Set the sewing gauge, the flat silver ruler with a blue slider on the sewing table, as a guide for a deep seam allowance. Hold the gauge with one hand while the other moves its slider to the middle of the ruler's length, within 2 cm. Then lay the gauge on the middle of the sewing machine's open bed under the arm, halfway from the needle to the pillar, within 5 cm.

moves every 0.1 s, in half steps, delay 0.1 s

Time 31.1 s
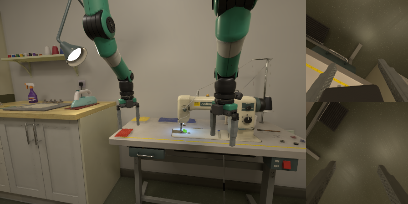C508 R573557380503600507537505407080e553453337 L476557425502600507410505456080e463453380

B528445492
B526449493
B523454494
B520459494
B517465495
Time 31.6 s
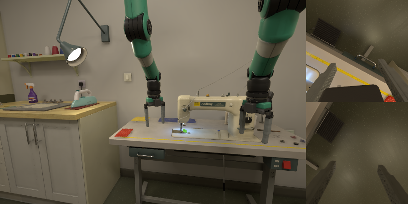C508 R602557384503600507535505407080e581453341 L506557431502600507409505458080e492453386

B514472496
B511479497
B507486498
B504493499
hold
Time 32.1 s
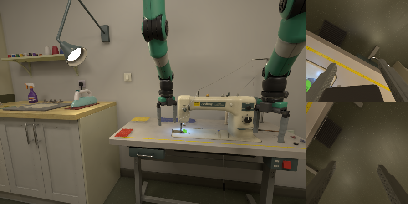C508 R613557385503600507534505406080e592453342 L518557433502600506409505459080e504453388

hold
hold
hold
R500500502500500500470 L500500500500500500460
R503498506502498498500 L504498502500496498460
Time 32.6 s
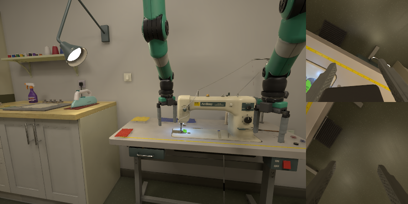C508 R613557385503600507534505406076e592453342 L518557433502600507409505459080e503453388

R507494513502494496500 L511494505501490494460
R512490523503490492500 L519490510503480490460
R517484533505486489500 L527486514505474486469
R520480542507482487500 L534480517504468482500
R521476550509480485500 L538476519504464480500
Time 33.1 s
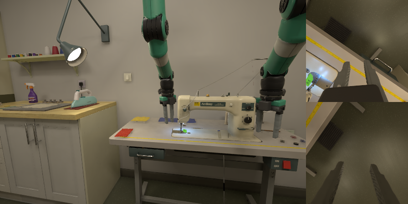C508 R615555390508599510541506409050e593453343 L522555435509599509416512447024e503453387

R519474556508480483500 L540474518504460478500
R515472559510480483500 L542472520504460476500
R513470559510480483500 L542470520504460476500
R511468559510480483500 L540466520502462474500
R510466561511480485500 L540464518500462474500
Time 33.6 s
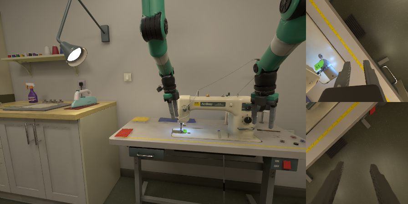C508 R619549402518597519555506417050e594453344 L531549439522596516438526426024e502453383

R508466562511480485500 L540462520499462472500
R504464562513478485500 L540460518499464472500
R502462562513480485500 L540460518499464472500
R498460562513480485500 L540456516497464470500
R496458565513480485500 L540454518497464470500
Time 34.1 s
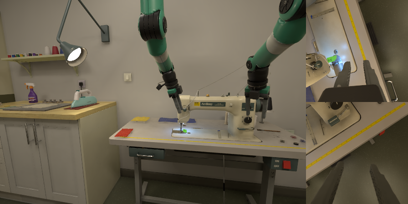C508 R620541415525592530567505426050e595453346 L539541444535591523467536413024e501453380

R492456563515480485500 L540450516495466468500
R488456563515480485500 L538450517495466468500
R486454564515480485500 L538446515493468469500
R482452564515480485500 L536446515493468467500
R480450562517482486500 L537442513491470467500
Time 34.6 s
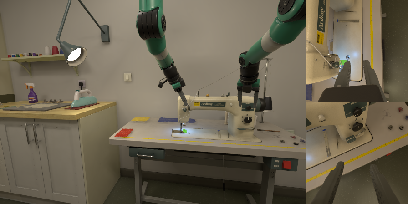C508 R617532429530585543578504438050e596453347 L547530447548582530498536407024e499453376

R475448561517482486500 L535440513491470467500
R473446559517482486500 L535438511491470465500
R469444559517480486500 L533436511491472465500
R467444557517482486500 L531434509489472463500
R465444555517482488500 L531432509489474463500
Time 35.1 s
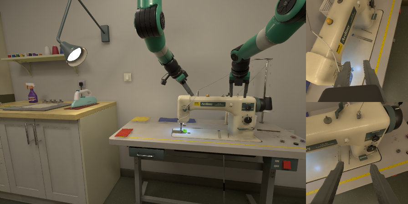C508 R612520441532576557586502449050e596453349 L554517449560571537526526407024e498453372

R463442552517482488500 L531430505487476463500
R462442550517482488500 L529428505487478463500
R462444544517484490500 L526430504487480465500
R463450540515486493500 L522436502487482467500
R471460529513490493500 L518448502489486473500
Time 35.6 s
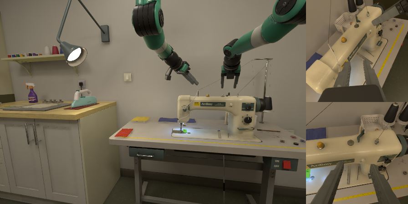C508 R604508451530566569592501460050e596453351 L560502450570558541546508411024e497452369

R478470522510492495500 L514462501492490481500
R487482511 L508478499495494488500
hold
hold
hold
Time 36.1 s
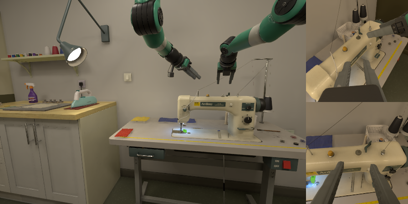C508 R601504454528562573593500463050e596453351 L562497450573553543550500414024e497452368

hold
R500502500 L500502500
R500508500e500508500 L500508500e500508500
R500518500e500518500 L500516500e500518500
R500528500e500530500 L500528500e500530500
R500538500e500540500 L500538500e500540500
R500548500e500548500 L500548500e500548500
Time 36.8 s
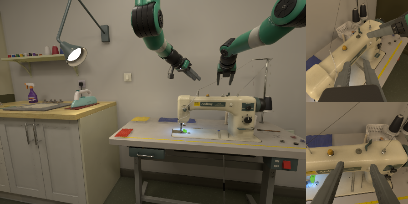C508 R601508454529562573593500463050e596457351 L562500450573553543550500414024e497456368

R500558500e500552500 L500558500e500552502
R500564500e500554502 L500564500e500554502
R500564500e500554502 L500564500e500554502
R500560500e500554500 L500558500e500554500
R500554500e500554500 L500554500e500554500
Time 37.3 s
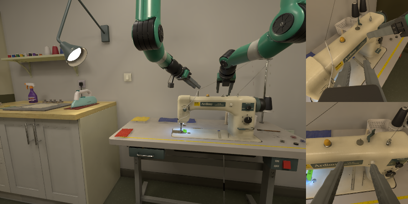C508 R601520454529562573593500463050e596468352 L562513450573553543550500414024e497467368

R500552500e500554500 L500552500e500554500
R500554500e500554500 L500554500e500554500
R500556500e500554500 L500556500e500554500
R500554500e500554500 L500554500e500554500
R500554500e500554500 L500554500e500554500
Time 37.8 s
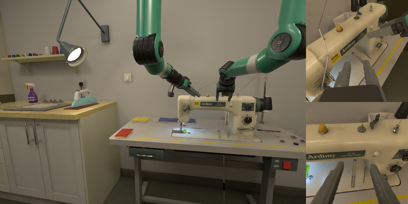C508 R601532454529562573593500463050e596480352 L562524450573553543550500414024e497479368

R500552500e500554500 L500552500e500554500
R500554500e500554500 L498556500e500554500
R500552500e500554500 L498554500e500554500
R500554500e500554500 L500554500e500554500
R500552500e500554500 L500552500e500554500
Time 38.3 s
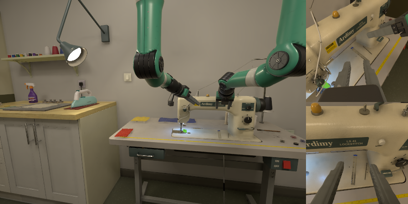C508 R601543454529562573593500463050e596491352 L562536450573553543550500414024e497490368

R500554500e500554500 L500554500e500554500
R500554500e500554500 L500554500e500554500
R500556500e500554500 L500554500e500554500
R500554500e500554500 L500554500e500554500
R500552500e500554500 L500552500e500554500
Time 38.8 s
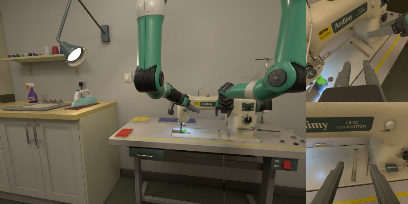C508 R601555454529562573593500463050e596503352 L562547450573553543550500414024e497502368

R500552500e500554500 L500552500e500554500
R500552500e500554500 L500552500e500554500
R500552500e500554500 L500554500e500554500
R500552500e500554500 L500554500e500554500
R500552500e500554500 L500552500e500554500
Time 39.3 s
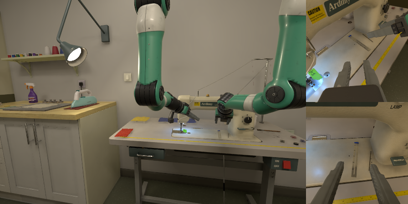C508 R601566454529562573593500463050e596514352 L562558450573553542550500414024e497513368

R500550500e500554498 L500548500e500554498
R500542500e500552498 L500540500e500552496
R500530500e500540498 L500530500e500540498
R500518500e500524498 L500518500e500524498
R500508500
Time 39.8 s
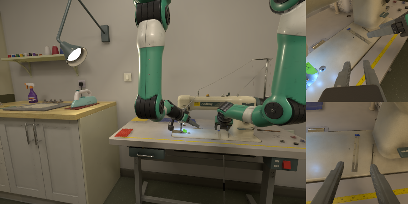C508 R601574454529563573593500463050e596523351 L562567450573553542550500414024e497522368

hold
hold
R501508506500500500477
R503516514502500498500
R509528527504500498500
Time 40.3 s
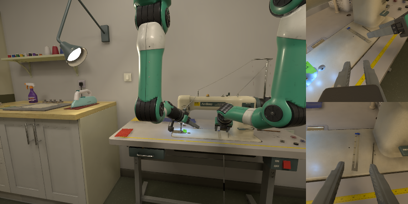C508 R601576455529562573593500463033e595524352 L562568450573553543550500414024e497523368

R511540537504500498500
R512546539504500500500
R509544535504500500500
R506538524
R503532514
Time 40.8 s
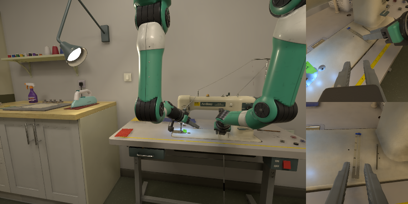C508 R603585462529560575593500463027e594523361 L562568450573553543550500414024e497523368

R501526506
R500520504
R500514500
hold
hold
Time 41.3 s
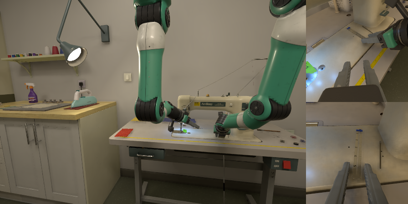C508 R603588463530559575593500463027e593523364 L562568450573553543550500414024e497523368

hold
hold
R500506500500500500487
hold
hold
hold
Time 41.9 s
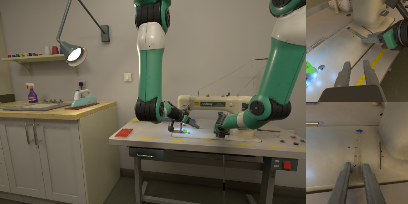C508 R603588463530559575593500463016e593523364 L562568450573553543550500414024e497523368

hold
hold
R499506492
R497506486
R494504478
R491504473
